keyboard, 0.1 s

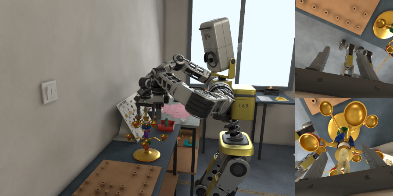R -14 426 1259, 0 100 0, -93 0 37, 79. L 50 343 994, 0 100 0, 9 0 100, 62. Base. Camera 674, 0 24 97, 100 1 0

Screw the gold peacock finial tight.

R> r8
